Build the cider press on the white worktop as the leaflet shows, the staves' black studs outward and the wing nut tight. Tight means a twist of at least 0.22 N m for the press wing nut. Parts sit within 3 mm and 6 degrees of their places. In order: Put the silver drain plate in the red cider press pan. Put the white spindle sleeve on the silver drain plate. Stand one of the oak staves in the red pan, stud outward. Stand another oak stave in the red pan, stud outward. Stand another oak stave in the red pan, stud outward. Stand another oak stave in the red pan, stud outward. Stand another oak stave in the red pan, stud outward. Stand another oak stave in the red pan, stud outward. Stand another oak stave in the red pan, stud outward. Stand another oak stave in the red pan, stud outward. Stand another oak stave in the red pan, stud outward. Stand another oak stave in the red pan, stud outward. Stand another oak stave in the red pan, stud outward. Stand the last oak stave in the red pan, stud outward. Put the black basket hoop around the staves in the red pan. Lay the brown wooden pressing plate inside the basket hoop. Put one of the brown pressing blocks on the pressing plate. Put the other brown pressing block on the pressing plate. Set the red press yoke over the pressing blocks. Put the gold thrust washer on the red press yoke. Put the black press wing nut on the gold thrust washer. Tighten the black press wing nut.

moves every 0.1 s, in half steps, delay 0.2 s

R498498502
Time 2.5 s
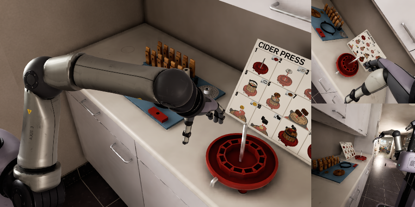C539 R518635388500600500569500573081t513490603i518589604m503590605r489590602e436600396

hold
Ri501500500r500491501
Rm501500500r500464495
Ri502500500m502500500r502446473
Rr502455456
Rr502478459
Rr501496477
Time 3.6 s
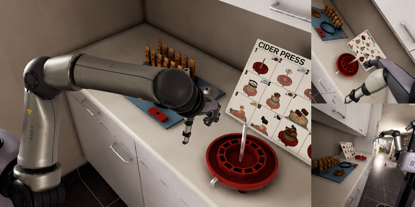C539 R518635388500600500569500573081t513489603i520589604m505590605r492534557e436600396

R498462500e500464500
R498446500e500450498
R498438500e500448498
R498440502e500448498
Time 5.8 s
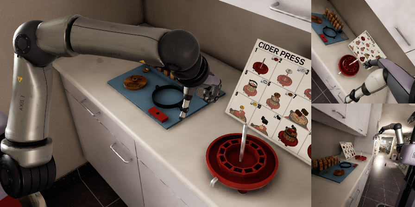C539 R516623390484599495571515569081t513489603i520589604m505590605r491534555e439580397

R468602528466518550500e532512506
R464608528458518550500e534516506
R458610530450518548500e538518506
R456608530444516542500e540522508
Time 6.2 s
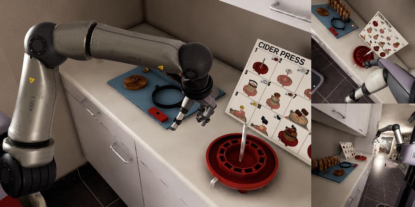C539 R511641395454586480568549555081t513489603i520589604m505590605r491534555e444582398

R456606530438514532500e540522508
R458602530436508520500e540524508
R462596536438502506500e540526508
R468590542442496494500e540528508
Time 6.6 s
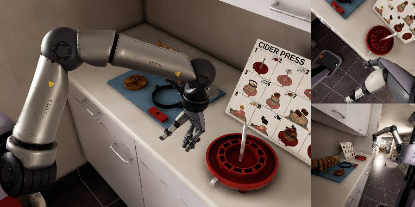C539 R503660399434562458557578526081t513489603i520589604m505590605r491534555e451586399

R476584554450490480500e540530506
R482578570462486466500e540530504
R487572588476482454500e538530502
R489562610494480446500e536528502
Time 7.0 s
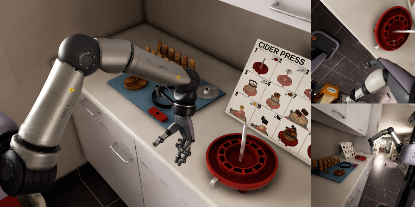C539 R499675407441550436563577503081t513489603i520589604m505590605r491534555e458592400

R487550632514480442500e534528500
R483534652534482442500e532528498
R477518664552488444500e532528492
R475502658562496450500e536528488
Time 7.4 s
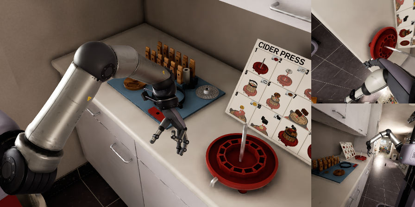C539 R498686429469567433584552513081t513489603i520589604m505590605r491534555e464597401

R475494632566510458500e540528480
R483490598566522466500e544530472
R492488568562532474500e546532466
R500486548560536480500e544534462
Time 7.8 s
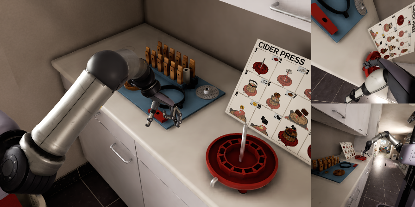C539 R495687454490593464595520524081t513489603i520589604m505590605r491534555e471602398

R506484536558538484500e542534462
R510480530556538486500e538534462
R512474524554536488500e532530464
R514472520552534490500e528528466
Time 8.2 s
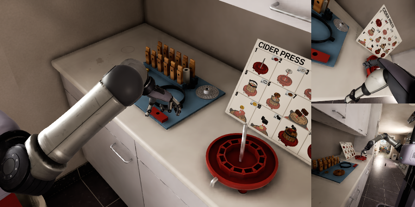C539 R496684463497600501600503506081t513489603i520589604m505590605r491534555e479608392

R514470518548530492500e524526468
R512468516544526492500e520524472
R512470512538522494500e516520478
R508474508532518496500e512514482
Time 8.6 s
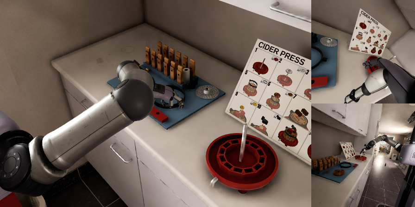C539 R499679468505595530599499487081t513489603i520589604m505590605r491534555e483613386

R506480506524514498500e508510486
R502488504516510498500e506508492
R500492502
hold
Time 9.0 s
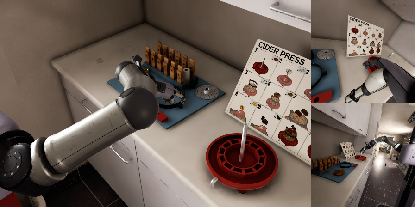C539 R501675469510589545597500478081t513489603i520589604m505590605r491534555e485615384

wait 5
R496496502
hold
hold
R496498500
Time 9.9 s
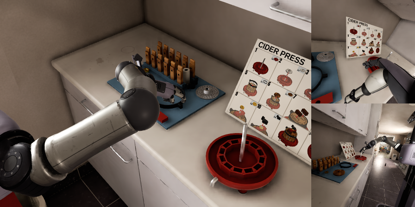C539 R501675469511588546597500477081t513489603i520589604m505590605r491534555e485615384

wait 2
B503502499
B511506497
B522511494
B532517492
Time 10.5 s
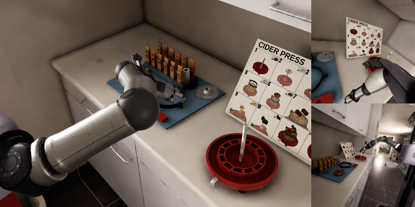C539 R501674470511588546597500476081t513489603i520589604m505590605r491534555e485615385

B541521489
B549525487
B555528486
B558530485
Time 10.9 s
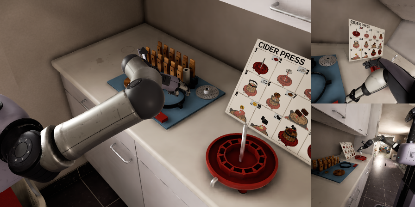C539 R509674485513588545596500473081t513489603i520589604m505590605r491534555e491615400

B560531484
B560531484
B558529484
B554527485
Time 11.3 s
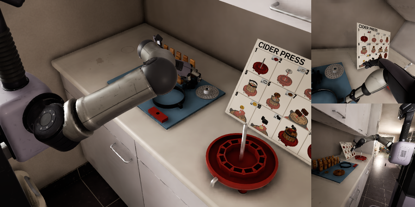C539 R520675503514588545595500469081t513489603i520589604m505590605r491534555e499615422

B549525487
B541522489
B532517492
B523512494
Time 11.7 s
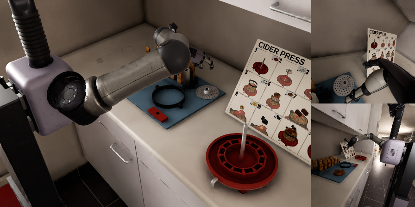C539 R533675522516588544594500466081t513489603i520589604m505590605r491534555e508615439

B513506497
hold
hold
hold
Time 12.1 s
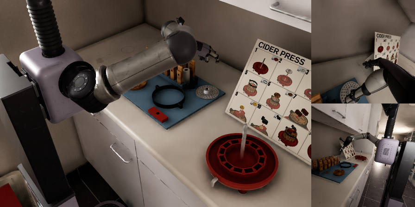C539 R538675529517588544593500464081t513489603i520589604m505590605r491534555e510615445

hold
hold
hold
hold
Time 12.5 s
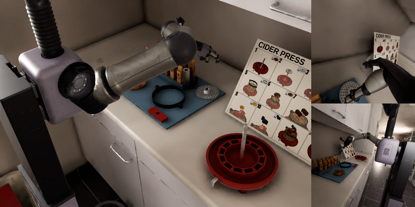C539 R537675528517588544593500464081t513489603i520589604m505590605r491534555e510615445

hold
R500512500500492500500t500501500i500497501m500499500
R502530498500484500500t500510503i500492503m500495501r500500499
R506552496500472500500t500503501i500494501m500497500r501500500
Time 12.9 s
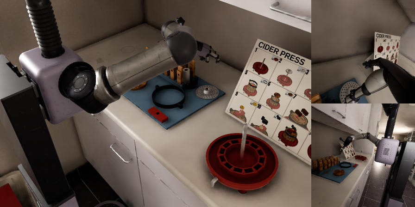C539 R537675528517588544593500464081t513489603i520589604m505590605r491534555e510615445

R508566496500464500500t500509501i500488500m500489500r501500500
R510578494500456500500t500510500i500493499m500490500r500500501
R512580496500454500500t500510500m500489500
R512580494500454500500t500508499i500494499m500489500
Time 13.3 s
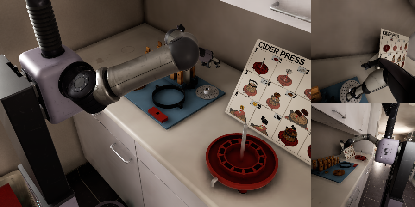C539 R539684528509588546598500481070t513497605i520577607m505582606r492534555e513620440

R510576494500458500500t500508500i500497500m500494500
R506566496502468498500t500503500i500496500m500495500
R504552498502478498500t500504500i500496500m500496500
R500532500t500507499m500495499r500500499
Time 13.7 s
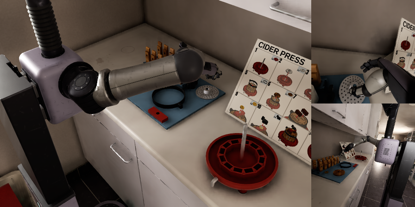C539 R541698526496588546600500508051t513508605i520572606m505571606r492534556e515627437

R498514500t501521496i499489499m500489497r500500497
R498502500t500503500i500498500m500498500r500500499
R498498500500500500500t500495501i500501500m500502501r500500501
Rt499489501
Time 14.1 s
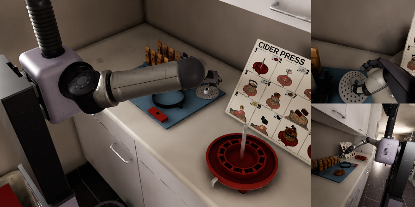C539 R541704526493588547599500515031t513520603i519564605m505563604r492534554e515630436

Rm500503500r500500501
R498502502
R498514502t500499500
R498530502t500505500i500496500m500496500
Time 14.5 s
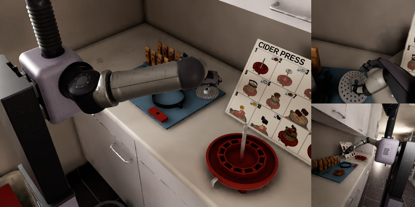C539 R541704526493588547599500515044t512511604i520567605m505567605r492534556e515630436

R498540500i500495500m500495500
R498540500t500505500
R498526500t500504500i500495500m500495500
R498512500t500504500i500495500m500495500
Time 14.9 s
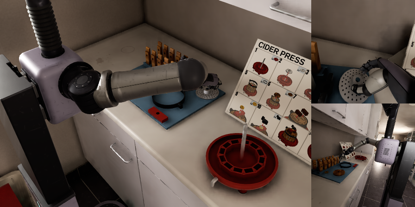C539 R541710526493588547599500515037t512515604i519564605m505564605r492534556e516633438

Ri500495500m500495500
Rt500504500i500495500m500495500
Rt500504500i500495500m500495500
Rt500504500i500494500m500495500
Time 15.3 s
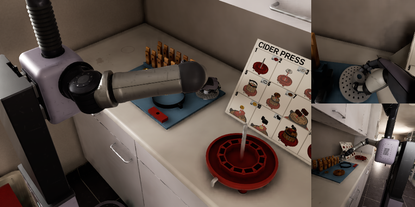C539 R541712526493588547599500515027t513519604i519558605m505559605r492534556e516634438

Rt500502499i500498499m500499499
Rt501507499i500497499m500498499r500500498
Rt501512497i499496498m500497498
Rt501508498i500497499m500498499r500500497
Rt500508498i499496499m500496499
R498496500i500495499r500500498
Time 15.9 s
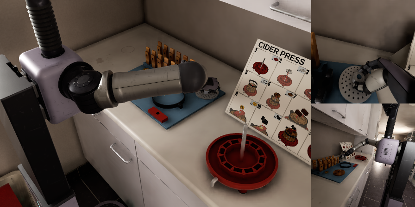C539 R541712526493588547599500515023t513521604i520556605m506556605r492534554e516634438

R500480496500498500500r500500498
R502462484
R506446458500494500500t501508499r500500498
R510442426500488500500
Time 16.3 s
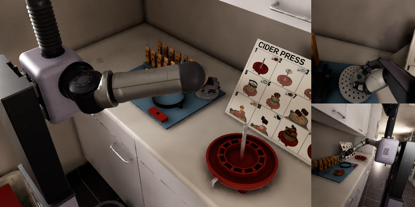C539 R542710525493588547599500516023t512521604i520556605m506556605r492534551e515633437

R513440402500484500500t502509498i499495499r500500498
R517438388500482500500t502510498i499494499r500501498
R517436384500482500500t502512497m499495498
R517436384500482500500r500501498e445508372
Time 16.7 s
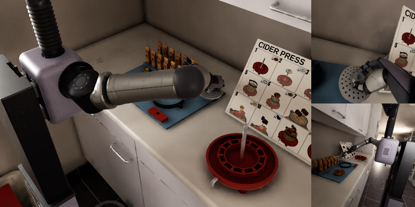C539 R544699510489588546597500524023t513521604i520556605m506556605r492534549e512627418

R517436386500482500500e437534374
R517438386500482500500m500496499r500501499e431576380
R515438388500482500500
R515438388500480502500e432630422
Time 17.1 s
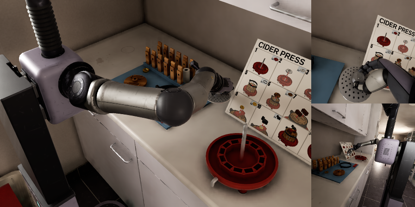C539 R548688489485588545594499533022t513521604i520556606m505556605r492535547e501632395

R515438388500480502500t502510498i498493498
R517440382498480502500
R517438382498480500500
R517438382498480500500e472530486
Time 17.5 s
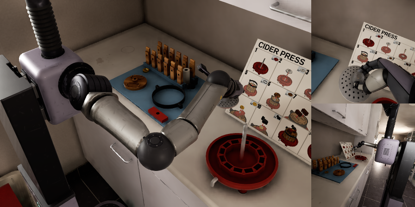C539 R551676466479588543589499545023t513521604i520556606m505555605r492536547e490653384

R519438380500482500500
R519444380498482500500
R519458380498482500500
R519474386498482500500
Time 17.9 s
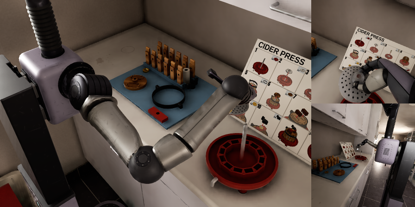C539 R554666445475588540584499555023t513521604i519556606m505555605r492536547e486658382

R515490406500484502500e500484496
R510500430500488500500
R504504460
R502502484498498500500
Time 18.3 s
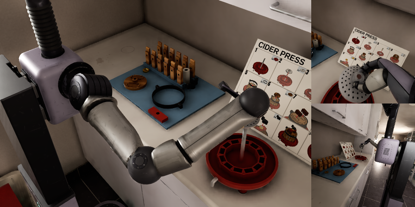C539 R556665430471588538579499562023t513521604i519556606m505555605r492536547e486656382

Rt500511497
hold
hold
hold
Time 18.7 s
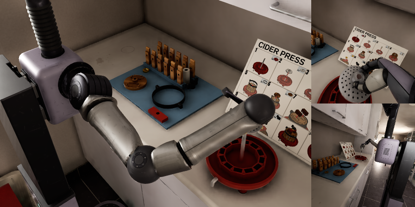C539 R557665428471588537578499563022t512521604i519556606m505555605r492536547e486656381

hold
R498498502496500496500
R498500500494500492500
R498506500496500492500
R498512502
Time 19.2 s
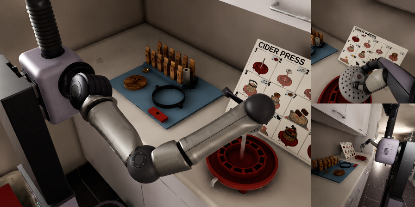C539 R557666428472589536578499563022t512521604i519556606m505555605r492536547e485656381

R498516502
R498520502
R498534502
R498556502
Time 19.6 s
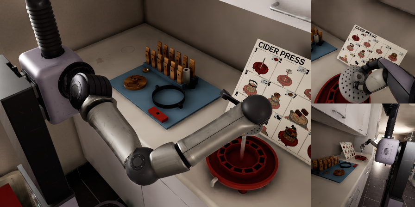C539 R557668428474590535578498563022t512521604i519556606m505555605r492536547e484658381

R498584502
R498610502
R498624502e480536500
R500626500e484536504
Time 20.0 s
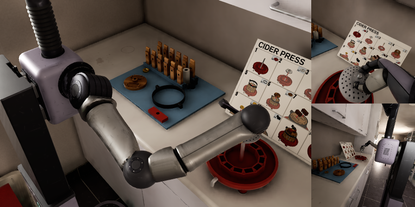C539 R557679428474590535578498563022t512521604i519556606m505556605r492536547e481662380

R498608500
R498584502
R498554502
R498530502
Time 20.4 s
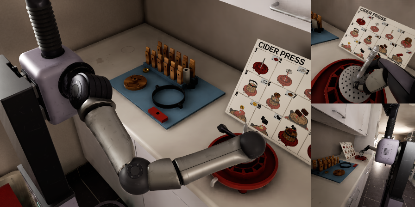C539 R557700428474590535578498563022t512521604i519556606m505556605r492536547e479667381

R498514500
R498508502
Rt502511498
hold
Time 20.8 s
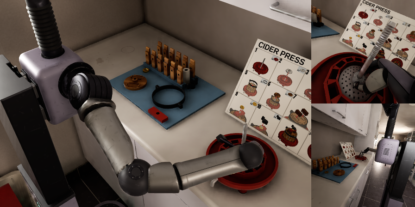C539 R557706428474590535578498563022t512521604i519556606m505556605r492536547e479668381

hold
Rt501505499i500496499m500498499
Rt500500499i500499500m500499500
Rt500498500i500502500m500502500
Rt500497500i499503500m500503500
Rt500496500i499504500m500504500
Rt500493500i500508500m500508500r500499502
Rt500496500m500509500r500499504
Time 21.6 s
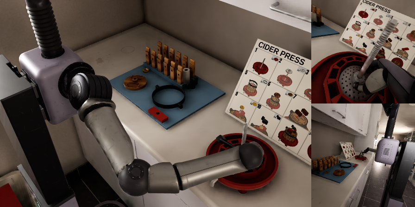C539 R557707428474590535578498563027t512519604i519559606m505558605r492536547e479668381

Ri501504499m500508500r500498505
Rm500504500r500499505
Rm500500501r500499504
R500486502r500500503
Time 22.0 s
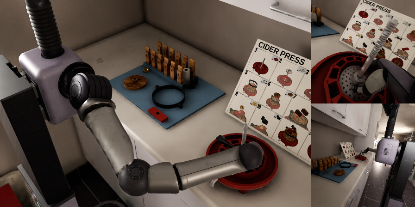C539 R557707428474590535578498563040t512514604i520565605m505567605r492534551e479668381

R500466502m500498500r500500502
R498436506498498498500
R496410508e508480496
R494388512498496498500e514480500
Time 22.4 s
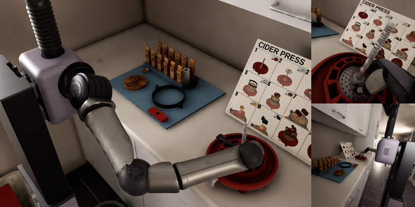C539 R557704428474590535578498563039t512514604i520565605m505566605r492534555e479666381

R494374514498496500500
R494374518498494500500
R494380522498492498500
R490402534496488498500
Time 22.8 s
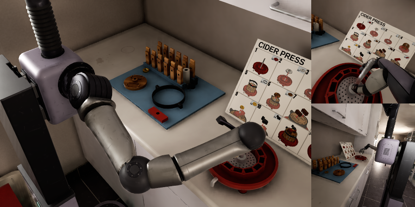C539 R556684430475591534577498564039t512514604i520565605m505565605r492534555e482661380

R486430550496482496500
R478464570492474494500
R471490592490466490500
R467506606490462488500
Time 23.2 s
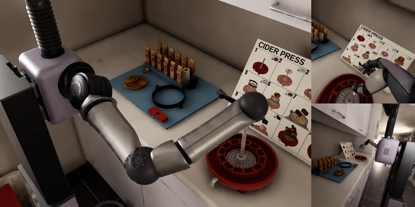C539 R555668436474592529571498570039t512514604i520565605m505565605r492534555e486654382

R465514614490460486500
R463516614492458486500
R463518614492458484500
R463518614494458484500
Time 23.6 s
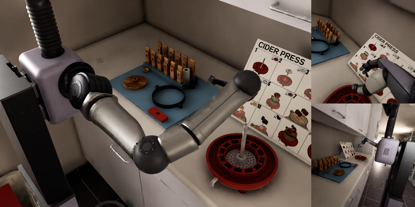C539 R549669454475595517553499585039t512514604i520565605m505565605r492534555e492646385

R463518616494458484500
R461516616494458484500
R461516614496458482500
R461516614498458482500
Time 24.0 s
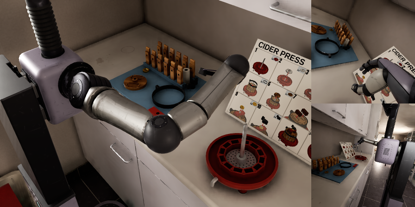C539 R543672473481598507529499596039t512514604i520565605m505565605r492534555e500634393

R461518614500458482500
R461518614500458482500
R461518614502458482500
R463516614502458482500
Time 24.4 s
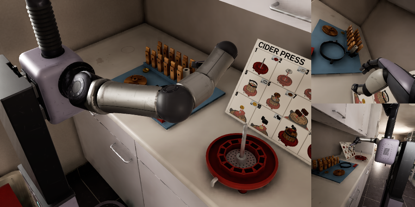C539 R537676493491600501503499600039t512514604i520565605m505565605r492534555e507624408

R461516612504458482500
R461516612504458482500
R461518612506458482500
R461518612506458482500
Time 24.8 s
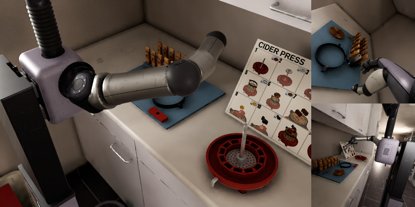C539 R531679513502600501477500597039t512514604i520565605m505565605r492534555e512620425

R461520612508458482500
R463526606508460484500
R465538598510464486500e501542590
R472548578508470488500e500546572
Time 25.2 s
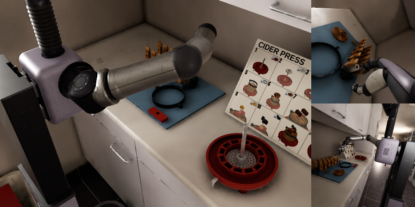C539 R525682533511599506453500588039t512514604i520565605m505565605r492534555e513623444

R480552552506480492500
R488542526
R494522510502496498500
R496506502
